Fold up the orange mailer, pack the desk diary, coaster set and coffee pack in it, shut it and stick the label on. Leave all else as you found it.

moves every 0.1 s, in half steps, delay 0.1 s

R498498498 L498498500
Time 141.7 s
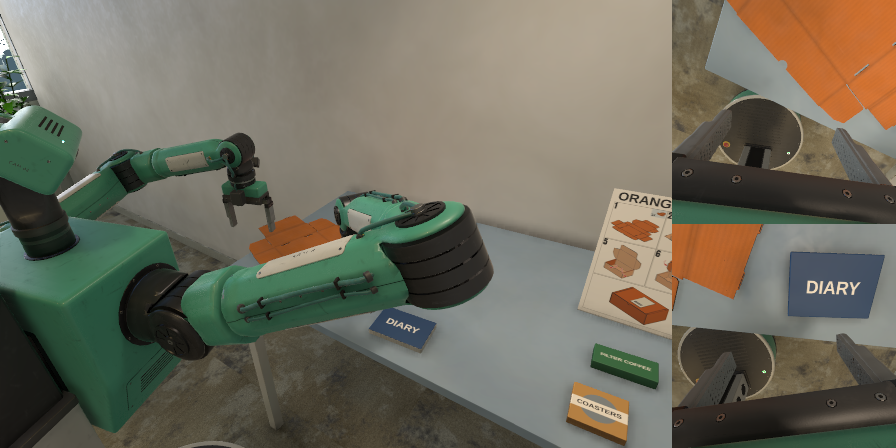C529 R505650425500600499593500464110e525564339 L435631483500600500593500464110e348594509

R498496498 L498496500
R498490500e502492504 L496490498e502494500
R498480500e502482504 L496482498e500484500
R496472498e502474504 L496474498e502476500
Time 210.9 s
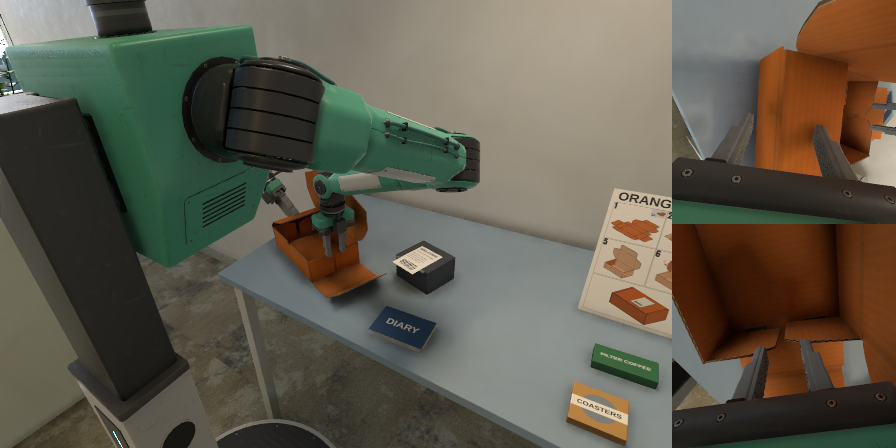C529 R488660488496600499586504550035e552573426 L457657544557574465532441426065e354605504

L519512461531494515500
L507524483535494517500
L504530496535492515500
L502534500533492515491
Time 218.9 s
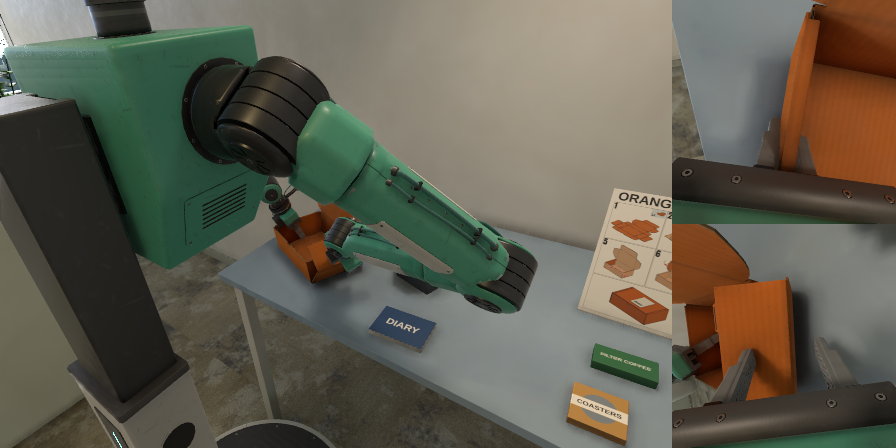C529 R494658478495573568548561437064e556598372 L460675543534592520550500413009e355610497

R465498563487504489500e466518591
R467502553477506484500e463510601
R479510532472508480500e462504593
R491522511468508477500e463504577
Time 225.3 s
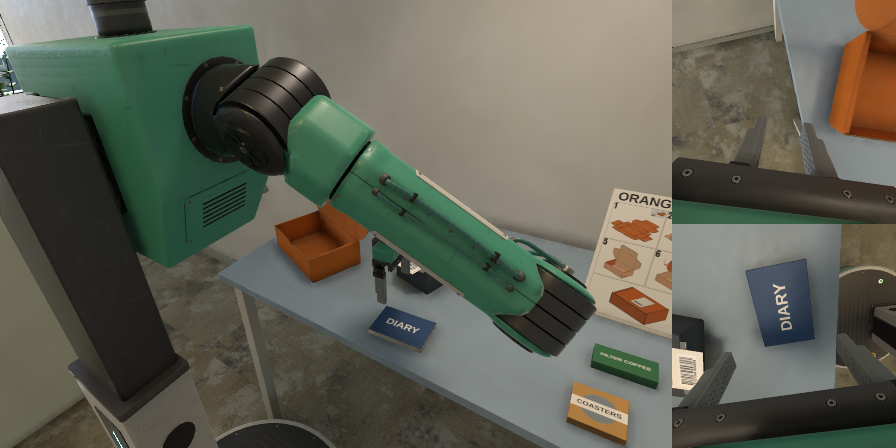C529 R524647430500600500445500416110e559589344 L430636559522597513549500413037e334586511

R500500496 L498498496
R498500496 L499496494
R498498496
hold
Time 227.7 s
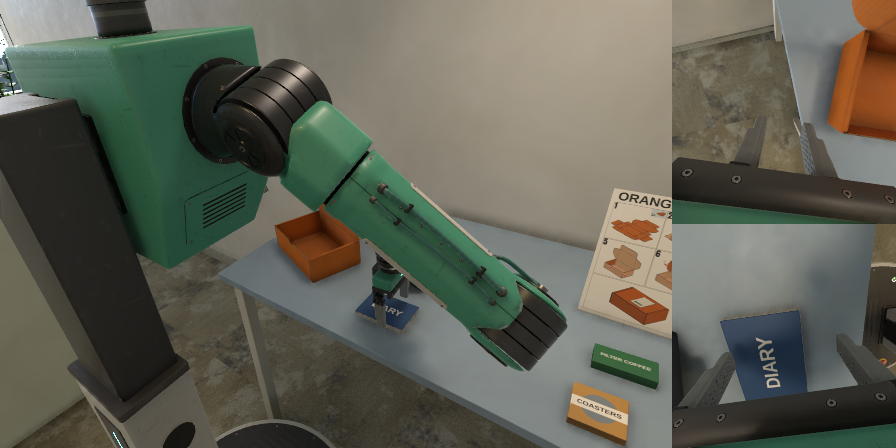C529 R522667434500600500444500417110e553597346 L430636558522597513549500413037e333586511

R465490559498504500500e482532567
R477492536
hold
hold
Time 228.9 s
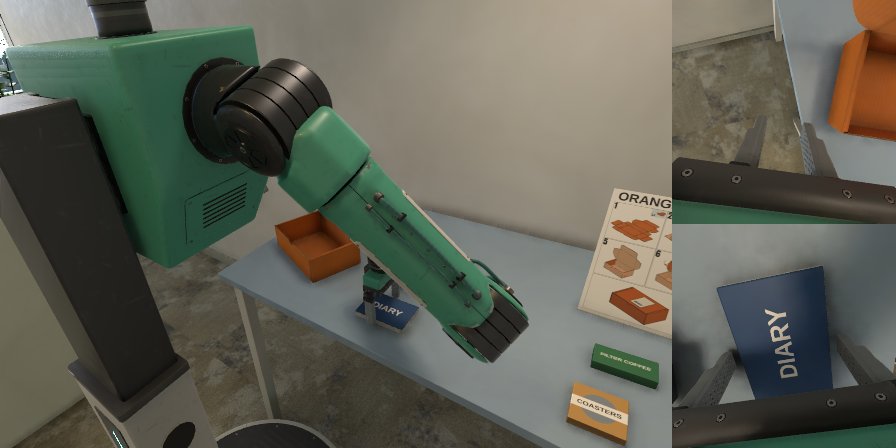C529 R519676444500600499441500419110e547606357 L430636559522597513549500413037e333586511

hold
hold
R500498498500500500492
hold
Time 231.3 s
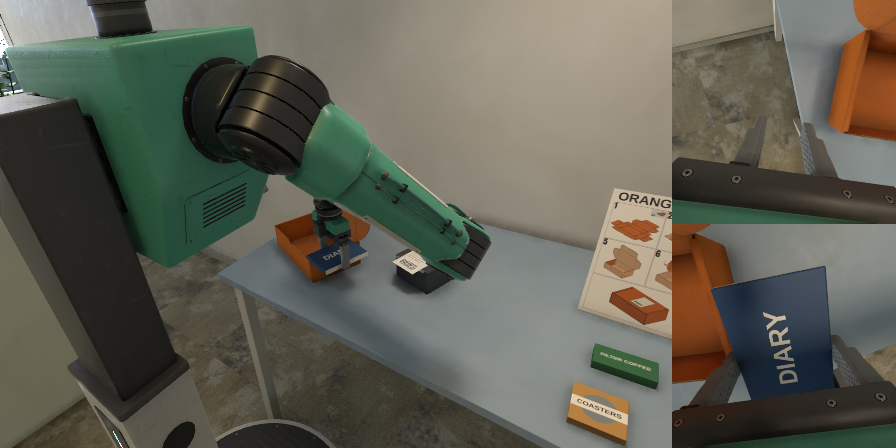C529 R487652471500600500560500420094e547601397 L430636559522597513549500413037e333586511

R459486559500438500500e483470583
R461488561500438500500e478472576
R465490561500438500500e476470572
R471492562502438500500
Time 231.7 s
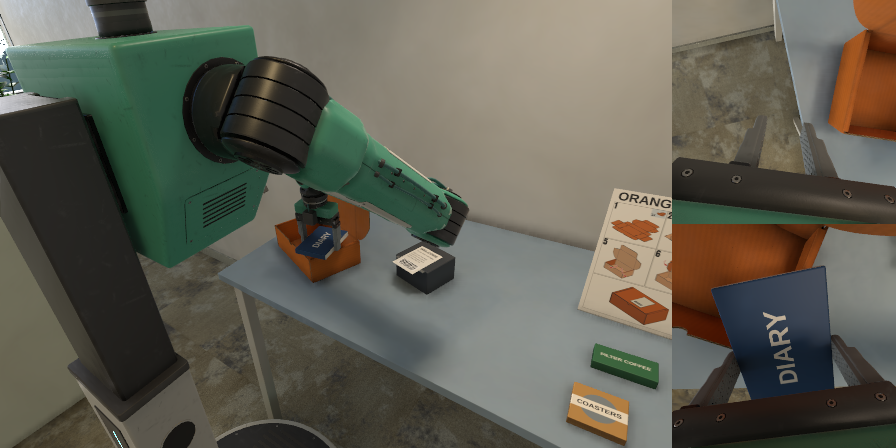C529 R478649485500600499591500458094e543595415 L430636559522597513549500413037e333586511

R474496566502438500500
R478500570500436500500
R484504571500436500500
R490506569502438500500
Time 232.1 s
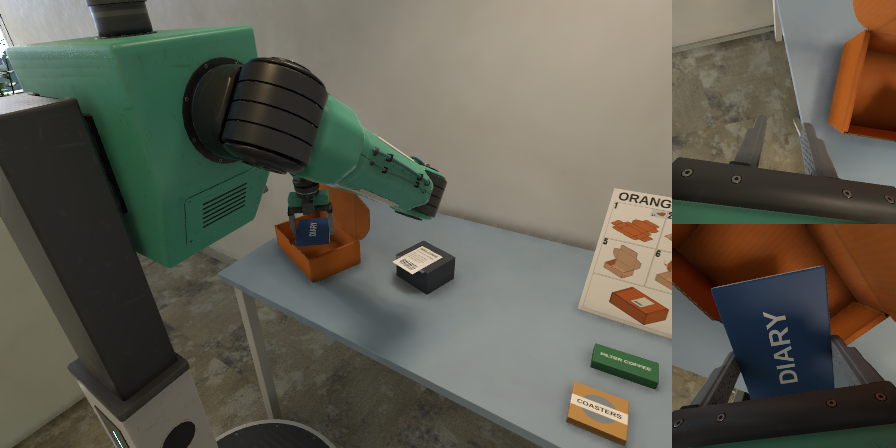C529 R473650500500600499600500506094e536588430 L430636559522597513549500413037e333586511

R500510570502438500500
R506510567502442500500
R505506539500464500500
R501500510
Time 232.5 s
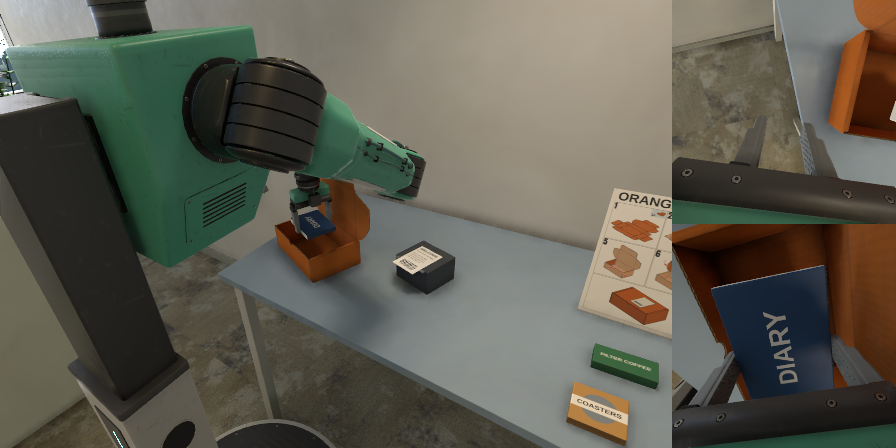C529 R473653516500600500588500548094e528582441 L430636559522597513549500413037e333586511

R500498496502498500500
hold
R502504496
R506542497e488512499
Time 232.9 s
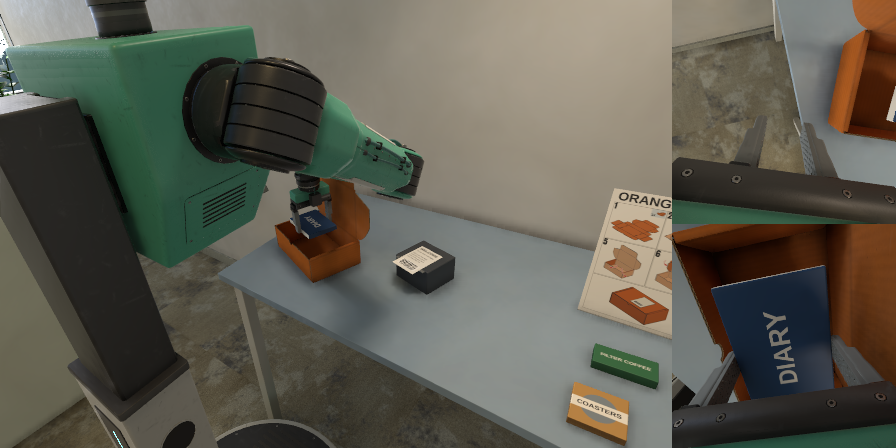C529 R473653516500600500587500550094e527582442 L430636559523597513549500413037e333586511

R508582497e474526496
R506594497e466534495
R500582496
R500558496
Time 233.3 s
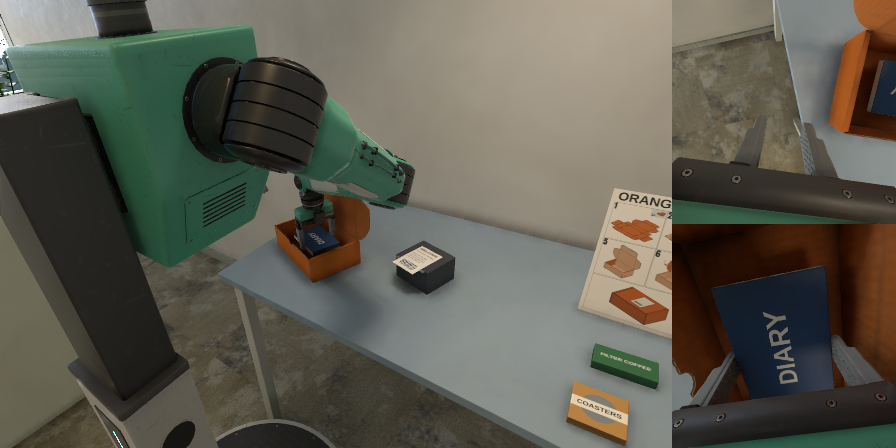C529 R474670516500600499587500550094e523587441 L430636559522597513549500413037e333586511

R500536496502500500511
R500516496
hold
hold
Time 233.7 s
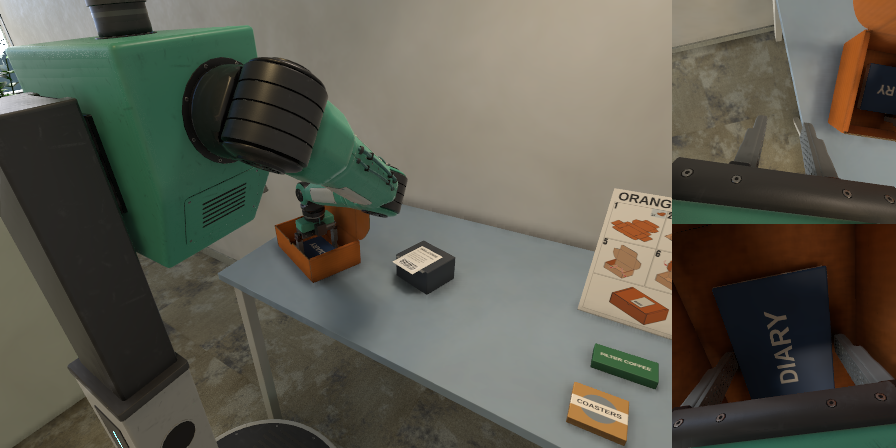C529 R474678515500600500587500550105e518591440 L430636559523597513549500413037e333586511

hold
hold
hold
hold
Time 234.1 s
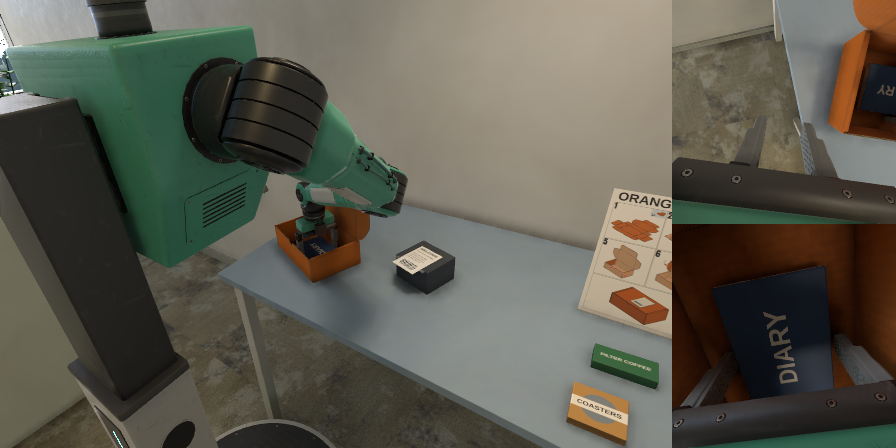C529 R474678516500600500587500550105e519591440 L430636559523597513549500413037e333586511

R500496498
hold
hold
hold
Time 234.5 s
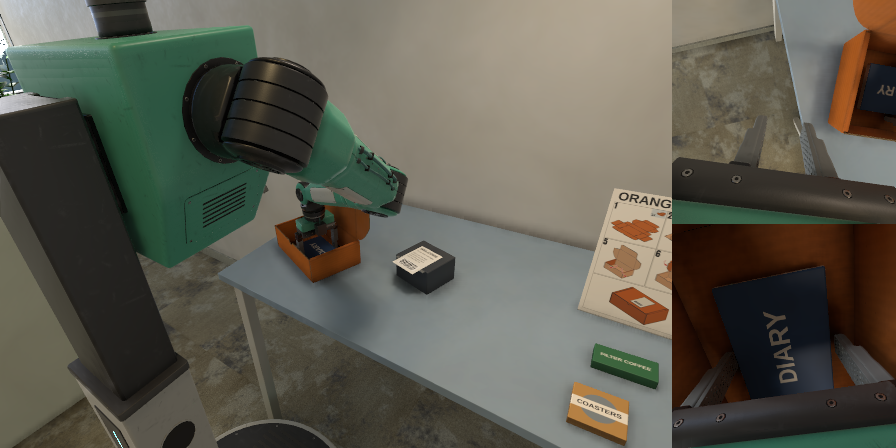C529 R474677516500600500587500550105e519591440 L430636559523597513549500413037e333586511

R500452498
R500406498
R497390494e539456511
R491398483
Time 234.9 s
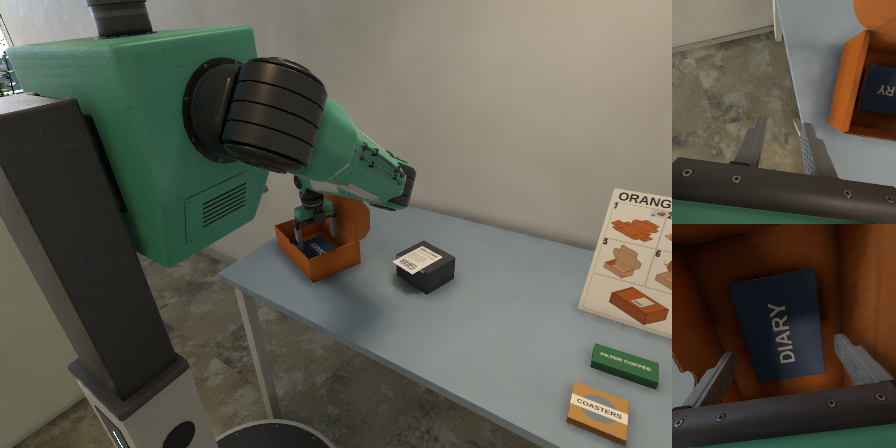C529 R474667516500600501587500550105e523587440 L430636559523597513549500413037e333586511

R484416456498502500500
R484438428498506500500
R504464408500510500500
R529486400500514500500
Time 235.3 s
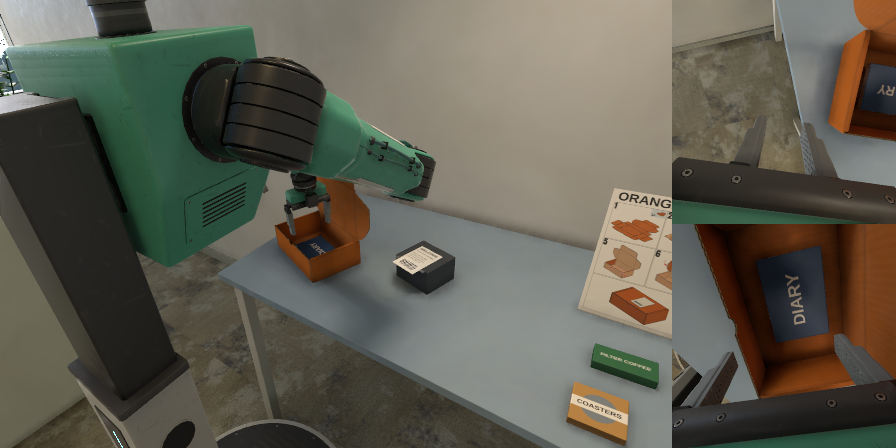C529 R471648505500600501588500547105e532582438 L430636559523597513549500413037e333586511

R545496397498516502500e566508431
R549498400498518502500
R552498402498518500500
R556498404498516500500
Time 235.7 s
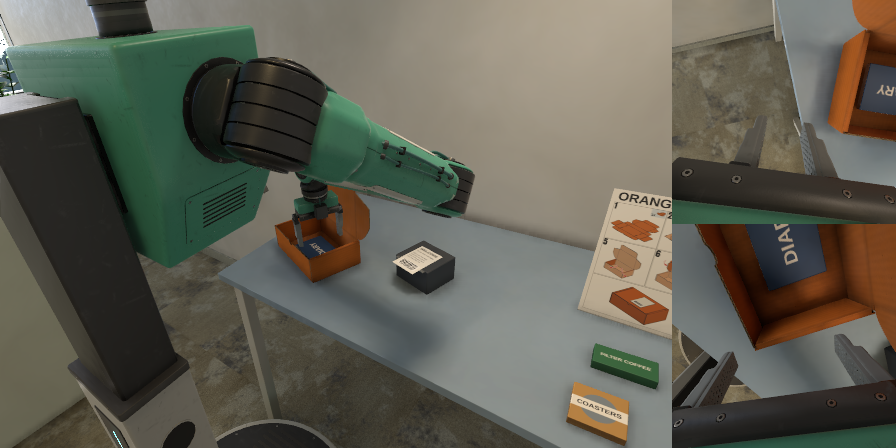C529 R481647484500600501593500536105e547584422 L430636559523597513549500413037e333586511

R562498407498516500500
R566500411498516500500
R567500415500516500500e552480408
R569500418500516500500
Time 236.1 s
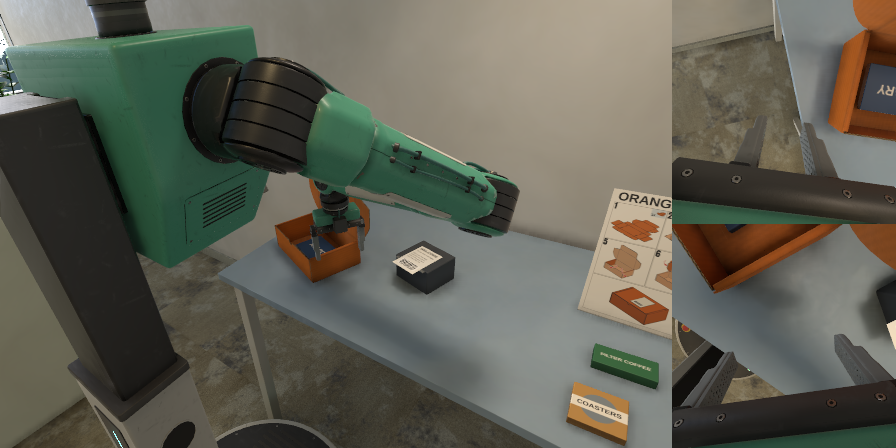C529 R495647464500600500597500524105e560584402 L430636559523597513549500413037e333586511

R573498420500518500500
R577498422498518500500
R577500424498516500500
R577500424500516500500
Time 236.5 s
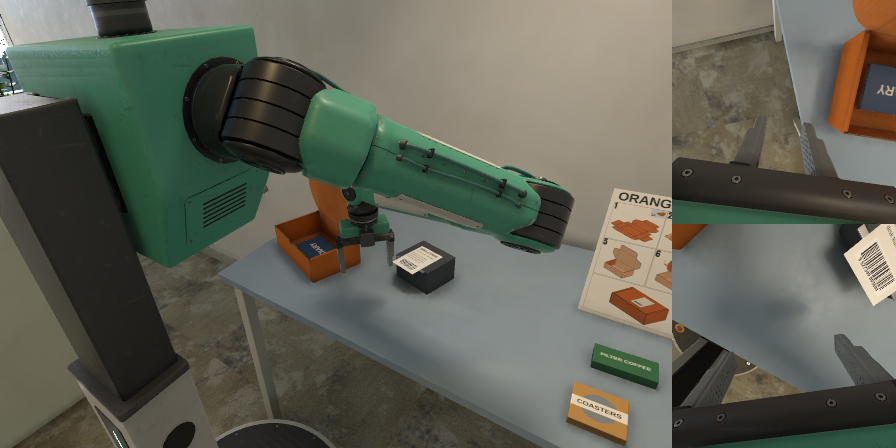C529 R511647447500600500599500511105e569578380 L430636559523597513549500413037e333586511

R578500426500516500500
R578500426500516500500e516448405
R580500428500516500500e512442409
R580498430500516500500
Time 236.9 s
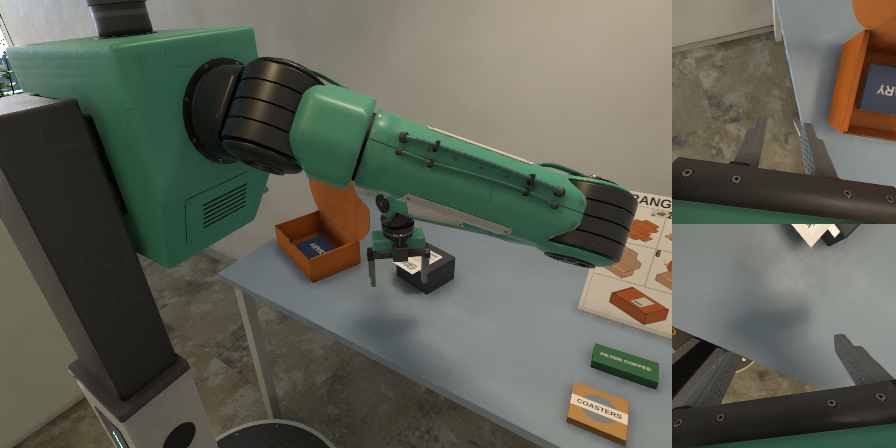C529 R529647431500600500600500498105e574568357 L430636558522597513549500413037e333586511

R580500430500518500500
R582500431500518500500
R582500433500516500500
R582500433500516500500
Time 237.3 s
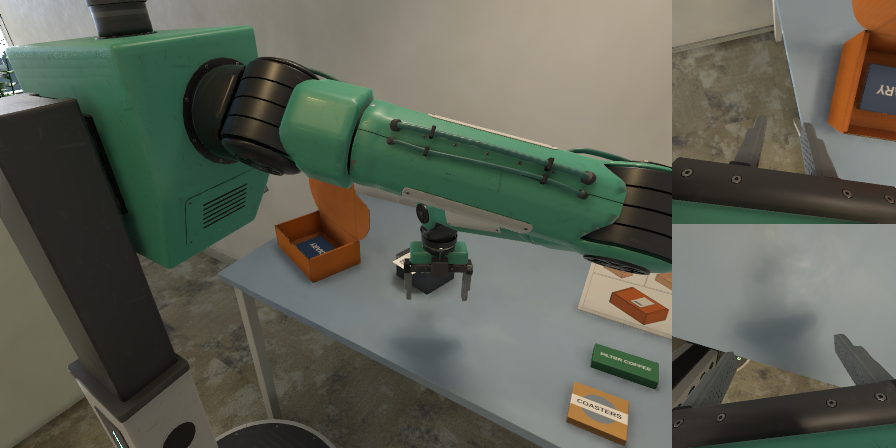C529 R545647418500600500599500487105e573555337 L430636558522597513549500413037e333586511

R580500430500518500500
R580498430500518498500
R580498428500516498500
R578498428500514500500
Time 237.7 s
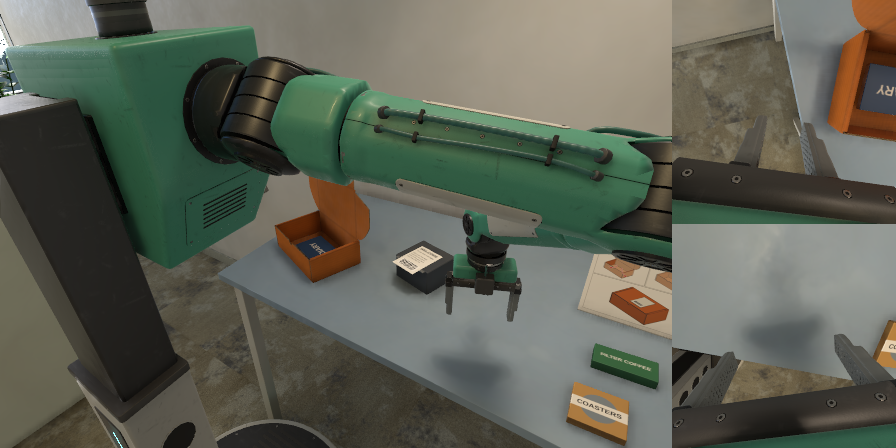C529 R565647401500600500596500472105e570544323 L430636558522597513549500413037e333586511

R578498428500516500500
R576498428498516500500
R576498426498516500500
R576498426500518498500
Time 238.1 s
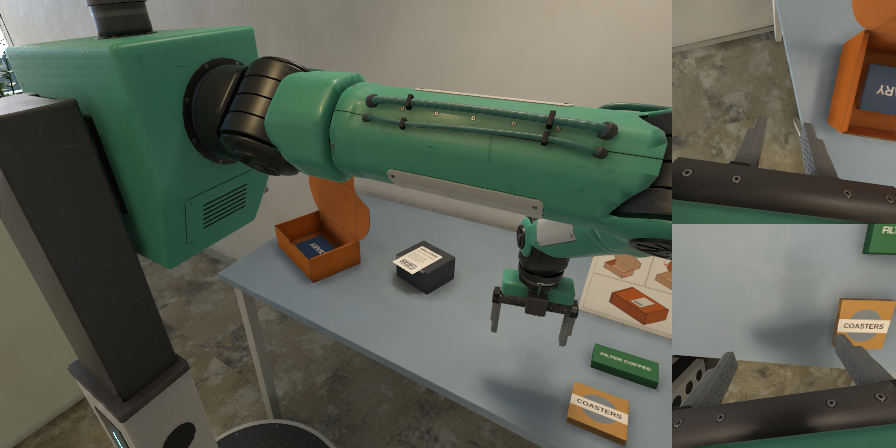C529 R581647387500600500593500462105e566536314 L430636558522597513549500413037e333586511

R575496424500516498500
R571496424500514500500
R571496424500516500500
R566496427500516498500
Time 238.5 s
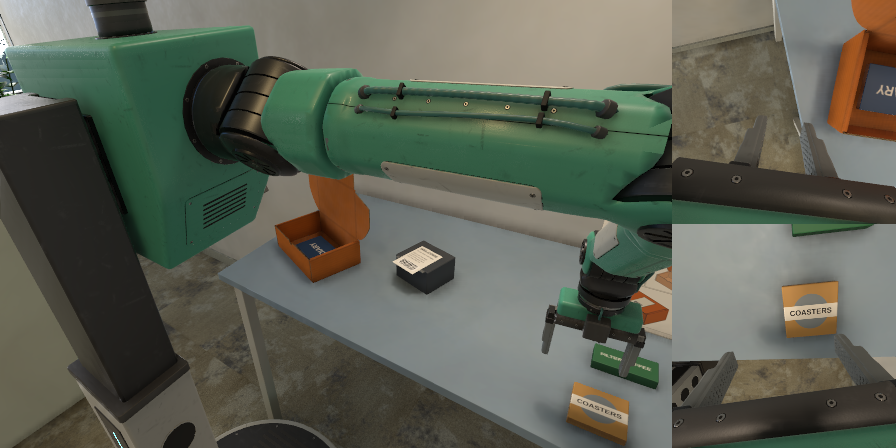C529 R600647368499600500586501450105e563530310 L430636558522597513549500413037e334586511

R538496453
R509498485500502500500
hold
hold
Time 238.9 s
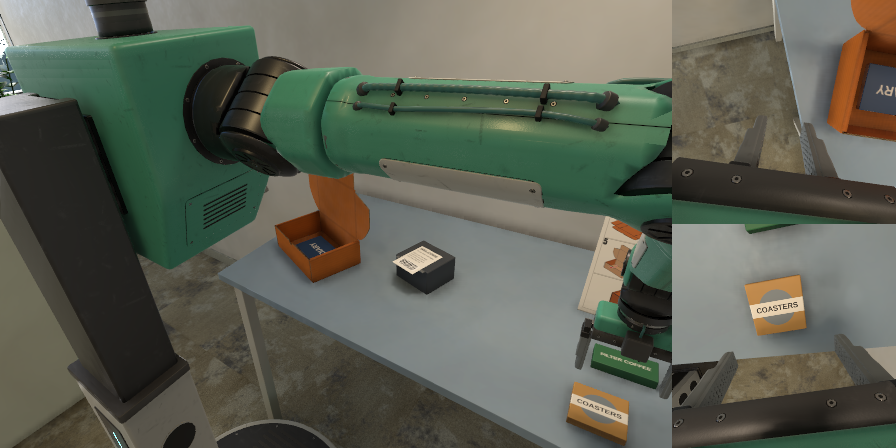C529 R607647360500600500584501445105e562529308 L431636558522597513549500413037e334586511

hold
hold
R496498500
R496498502
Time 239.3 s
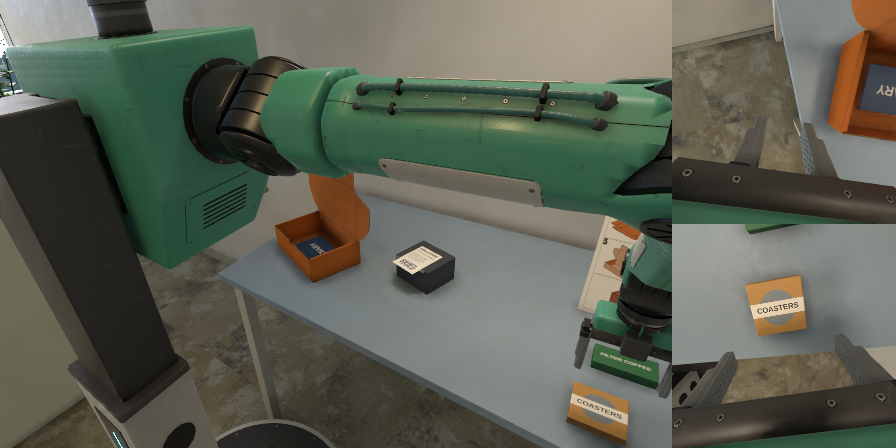C529 R607647360500600500583500445105e562529309 L431636558522597513549500413037e334586511

hold
hold
hold
R499542508500502500500
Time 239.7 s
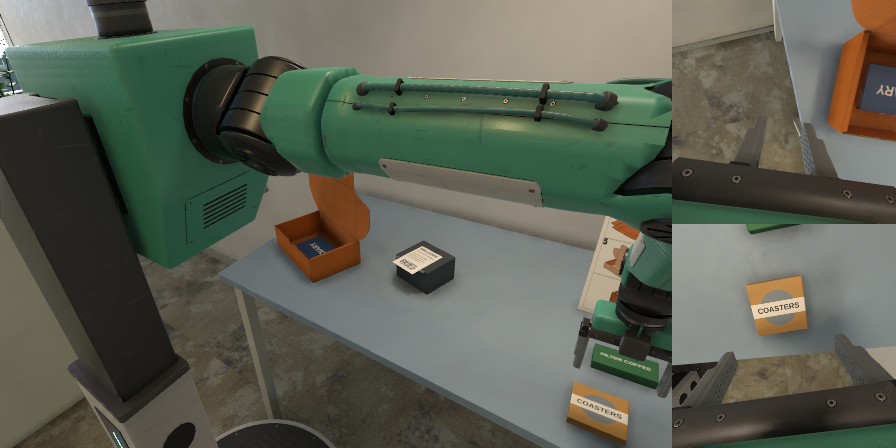C529 R607647361500600500583500445105e562529309 L431636558522597513549500413037e334586511

R501586516
R502596520
R501582514
R499564508500502498500e517540536
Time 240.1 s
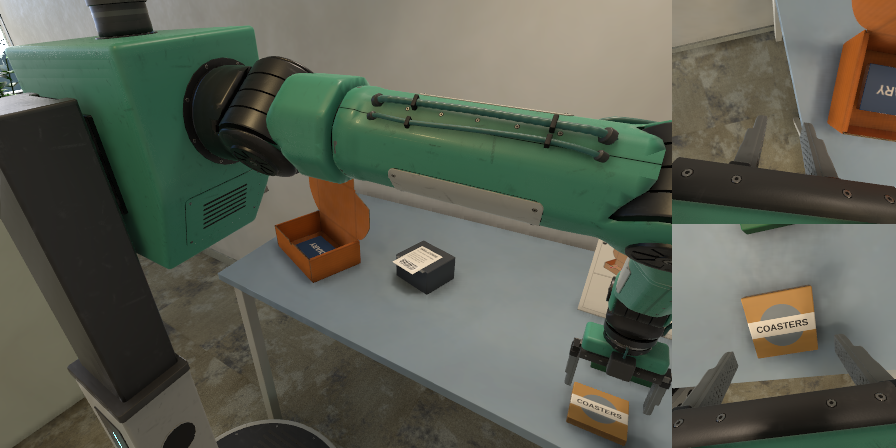C529 R608664364499600500583501444105e566539315 L431636558522597513549500413037e334586511

R498550502
R500542502
R496540498
R498524500
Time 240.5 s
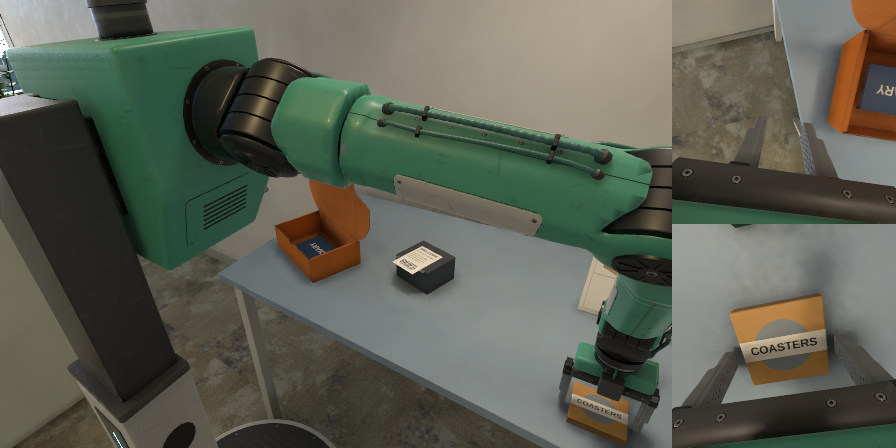C529 R608676365500600500582500443105e569547322 L430636558522597513549500413037e333587511

R498506500
hold
R496496498500500500492
hold
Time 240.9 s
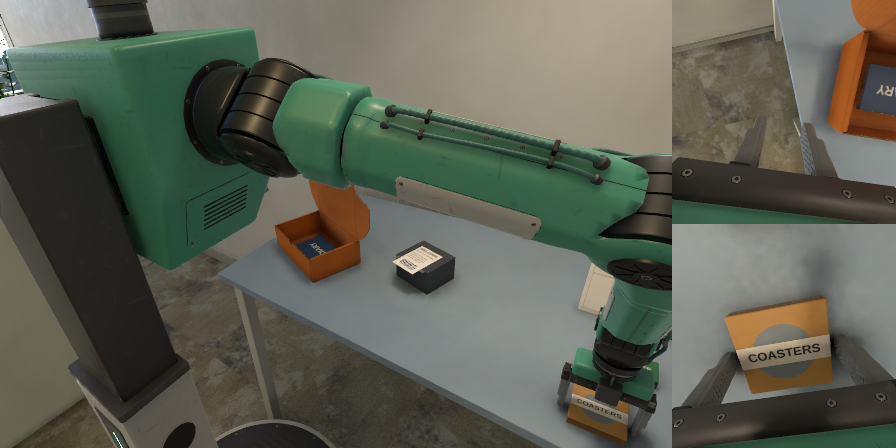C529 R608678365500600500582500443105e569549323 L430636558522597513549500413037e333587511

R498498500
R500498500500500500492
hold
R498498500500500500492
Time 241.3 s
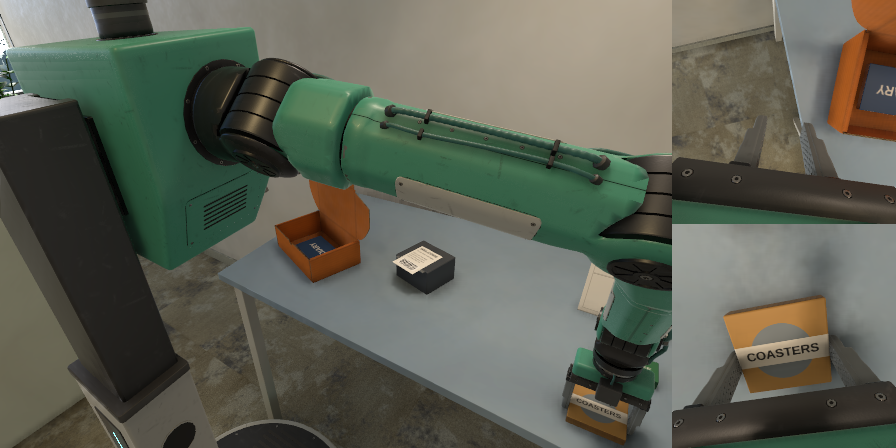C529 R608678365500600500582500443090e569549323 L430636558522597513549500413037e333587511

hold
hold
hold
hold
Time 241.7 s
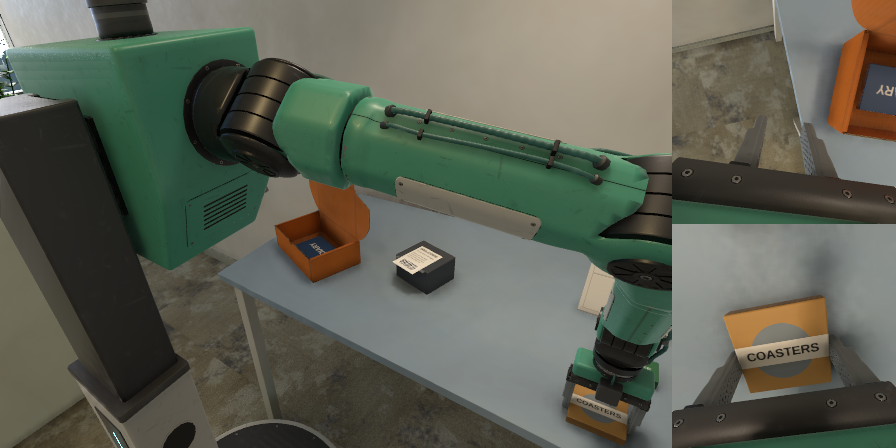C529 R608678365500600500582500443089e569549323 L430636558522597513549500413037e333587511

R489456507
R478418518
R458428541500504498500
R434462565500506500500
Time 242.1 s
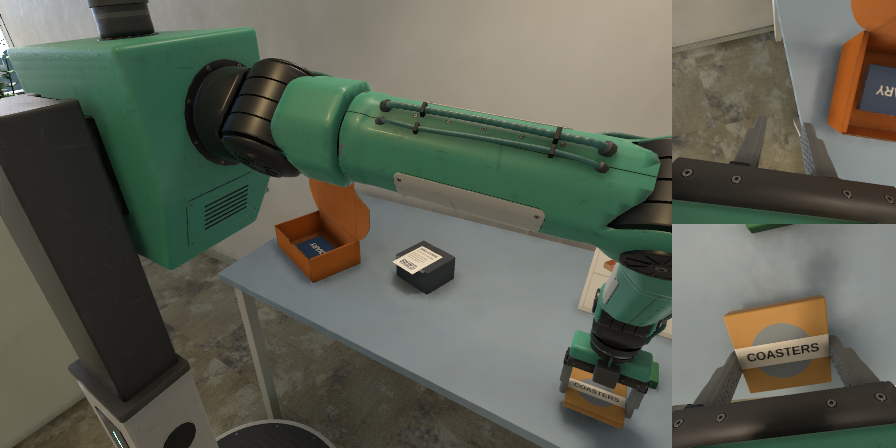C529 R605668368500600500582500443089e568543319 L431636558522597513549500413037e333587511

R425480578500506500500
R423486578500506500500
R422486574500506500500
R420484572500508502500
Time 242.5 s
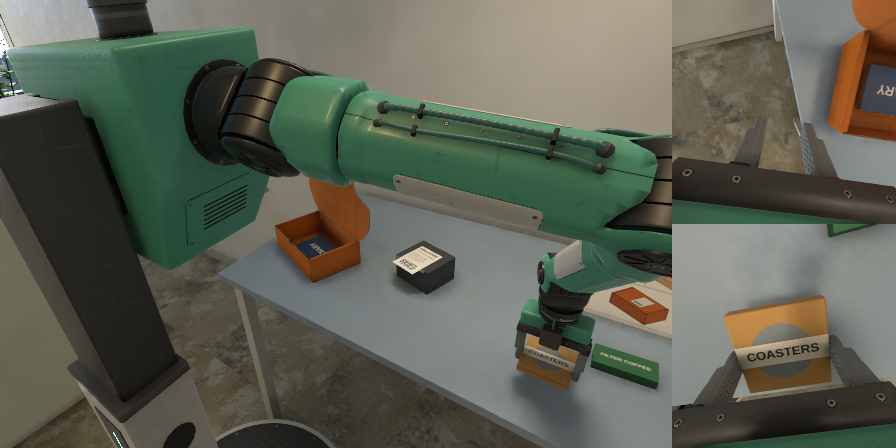C529 R588663385501600500579499439089e568543320 L431636559522597513549500413037e333587511

R418484569502508502500
R418484569502506500500
R418484571500506500500e513530541
R420486572500506500500e514530545
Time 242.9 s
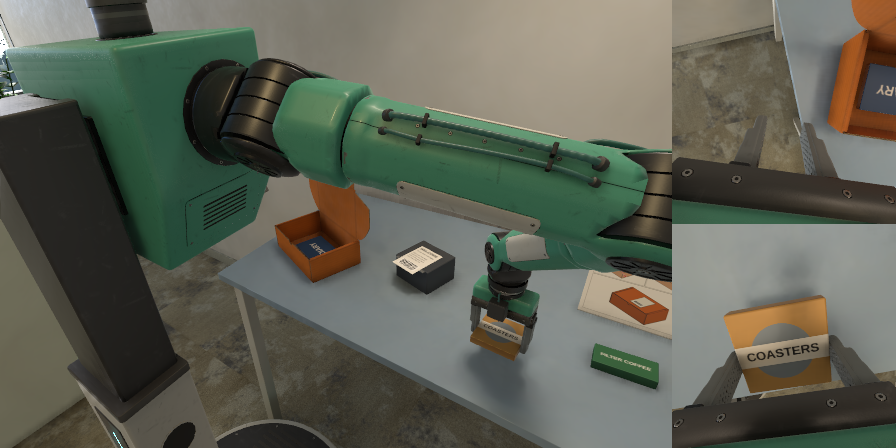C529 R571660400500600500576500435089e570548325 L430636558522597513549500413037e333587511

R420486570500506500500e514534551
R418486569500506500500
R418484569500506500500
R418486567502508502500
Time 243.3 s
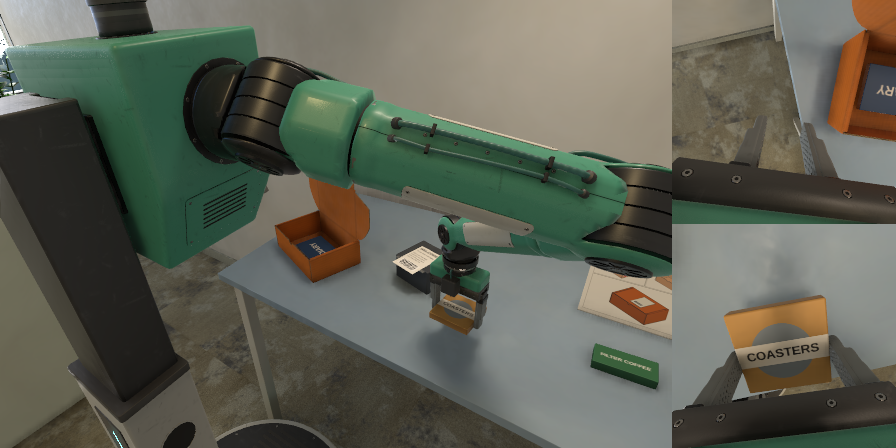C529 R553658416500600500572499431089e573556336 L430636558522597513549500413037e333586511

R418486569502508502500
R416486569500506500500
R418486569500506500500e497546586
R420486570500506500500e494542590
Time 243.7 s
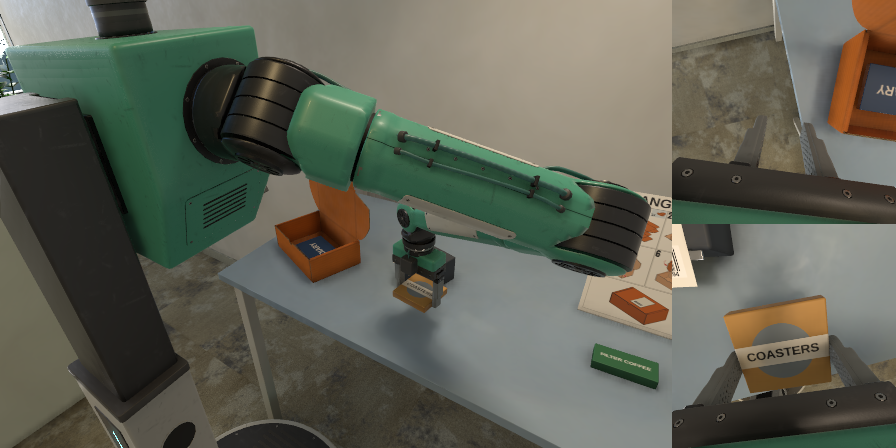C529 R535655432500600500569500427089e574567351 L430636558522597513549500413037e333586511

R422488572500506500500e486546593
R422490572500506500500e480546595
R424490574502506500500e474542596
R424490574502506500500e468540598
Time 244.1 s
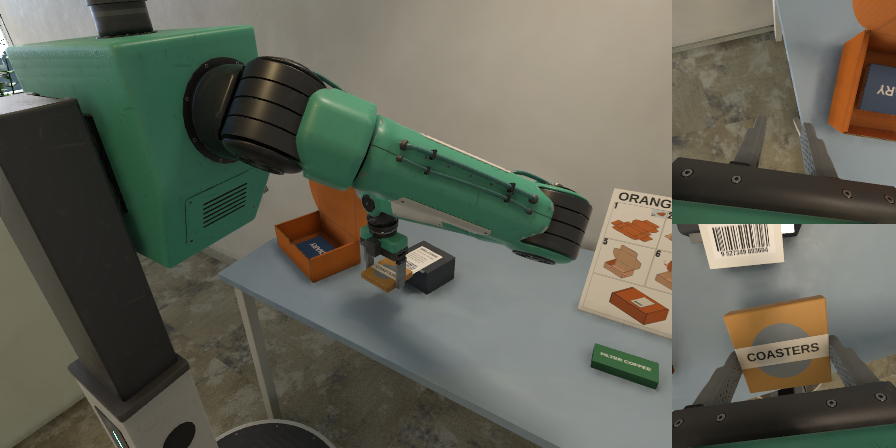C529 R518653448500600499565500424089e571576371 L430636559522597513549500413037e333586511

R426490574502508500500e464536597
R425490576500508500500
R427490578500506500500
R431492578502506500500
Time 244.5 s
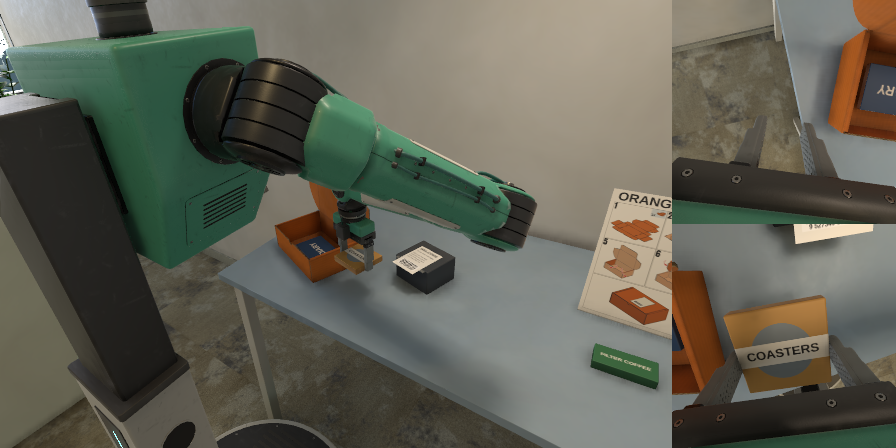C529 R501651465500600499560500420089e563585393 L430636559522597513549500413037e333587511

R435494581502508500500e444516590
R439496585502506500500e440510589
R442498589502506500500e436506587
R446500590502506500500e433504583
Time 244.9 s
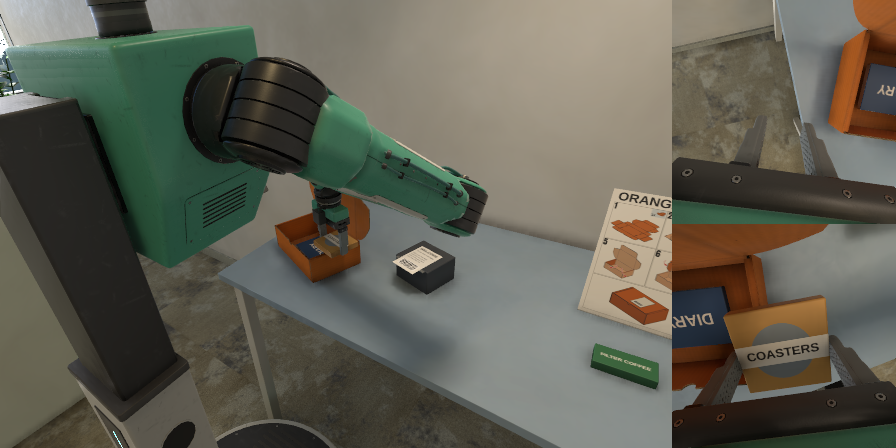C529 R488650482500600500557500418089e550589413 L430636559522597513549500413037e333586511

R452500592502506500500e431498578
R460502593502506500500e430494574
R466506595502506500500e428490572
R472508592502506500500e428488566
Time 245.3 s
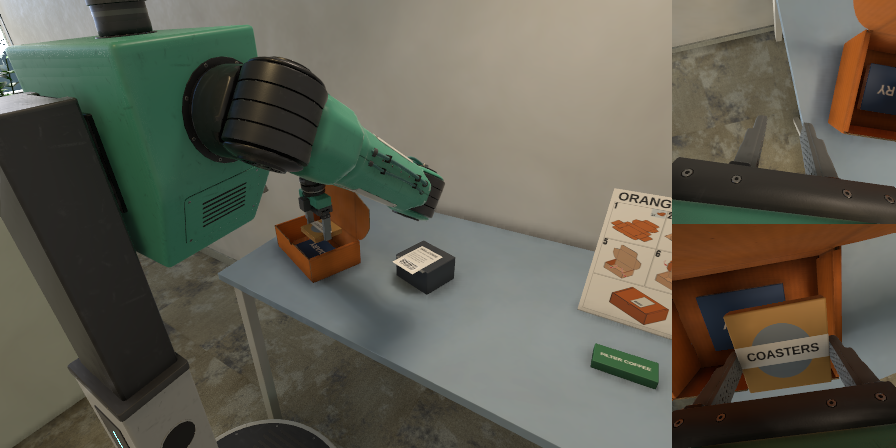C529 R476651506500600499552499415089e535589430 L430636559522597513549500413037e333586511

R487504557e454490540
R499498516
R504498496
hold
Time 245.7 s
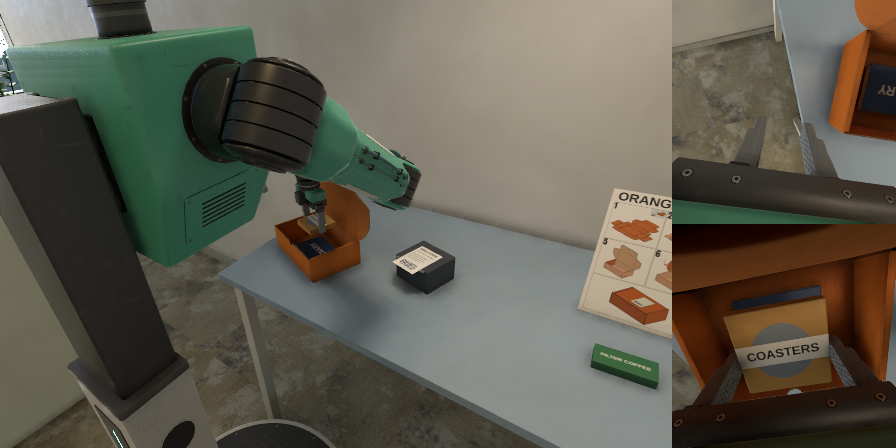C529 R473652516500600500550500414089e525587439 L430636559523597513549500413037e333586511

R502506496500502500500
R500540496
R499572492
R499578492
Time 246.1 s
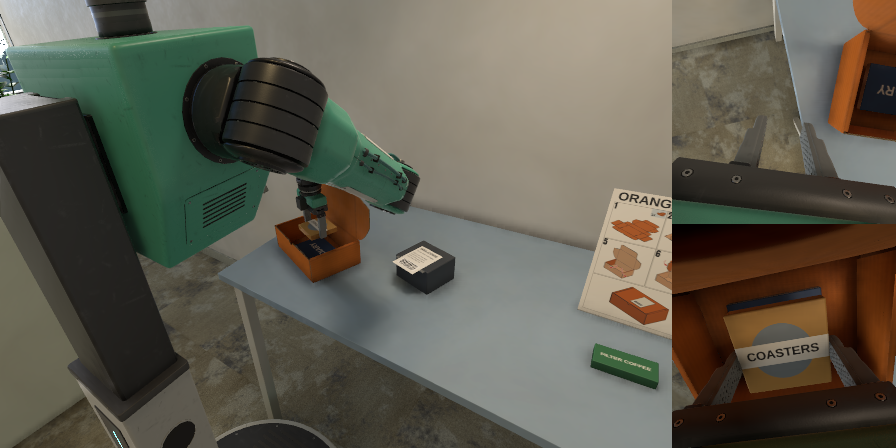C529 R473659516500600500549500413089e524588439 L430636559523597513549500413037e333586511

R500568496
R500548496
R500530496500500500511
R500514496e492498505
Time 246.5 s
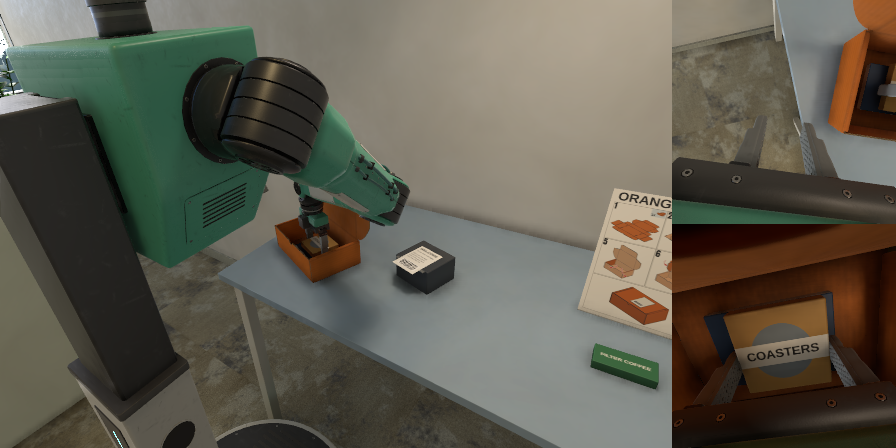C529 R473673515500600500550500413091e519594437 L430636559523597513549500413037e333586511

R500502498
hold
hold
hold
